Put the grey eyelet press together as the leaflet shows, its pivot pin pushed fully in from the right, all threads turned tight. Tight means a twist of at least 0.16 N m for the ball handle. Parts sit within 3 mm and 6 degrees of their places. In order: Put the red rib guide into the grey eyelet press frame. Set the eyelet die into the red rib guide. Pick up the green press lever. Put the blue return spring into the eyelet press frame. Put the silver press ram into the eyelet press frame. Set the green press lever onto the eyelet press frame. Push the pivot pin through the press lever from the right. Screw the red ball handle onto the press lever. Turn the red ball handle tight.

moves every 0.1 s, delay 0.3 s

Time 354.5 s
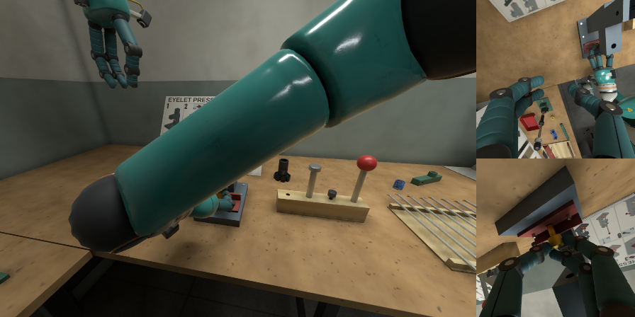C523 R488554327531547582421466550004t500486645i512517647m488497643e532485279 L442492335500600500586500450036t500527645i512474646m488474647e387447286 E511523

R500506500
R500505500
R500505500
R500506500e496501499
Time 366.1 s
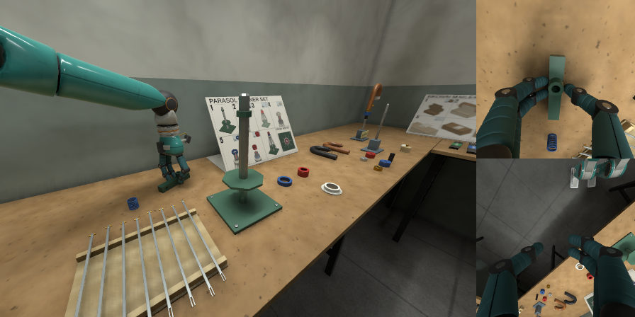C523 R591491266500600500402500519038t500472646i512527646m488527647e631440204 L447564364500600500587500451023t500521645i512481646m488481647e413485300 E511523

Lt500492497i500506497m500508497
Lt500484493i500514494m500516494
Lt500477489i500520492m500521491
Lt500478489i500518493m500519492
Li500518493m500519492
Lt500478489
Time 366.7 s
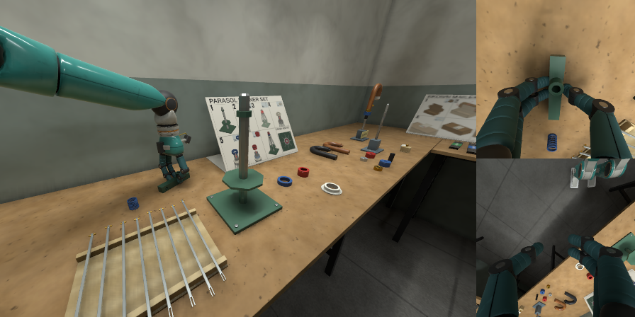C523 R591491266500600500402500519038t500472646i512527646m488527647e631440204 L447564364500600500587500451014t500516645i512485646m488485646e413485300 E511523

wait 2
R506497508500502500500 L500492500e498492502
R512493517500504500500 L500483499
R520488528500506500500 L500470499
R526484537500507500500 L498461494
R530482543500509500500 L494457481
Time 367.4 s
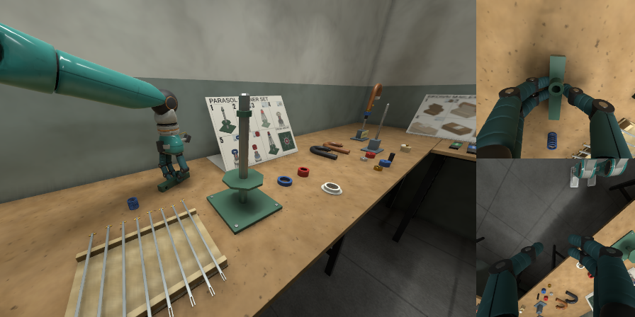C523 R592490268500600500402500521038t500472646i512527646m488527647e631439205 L447562364500600500587500451014t500516645i512485646m488485646e413483301 E511523

R531482545500510500500 L490457466
R530483543500509499500 L488456457
R527484540501508499500 L487454453e459468475
R521487531501507499500e491496525 L487454452e464467473
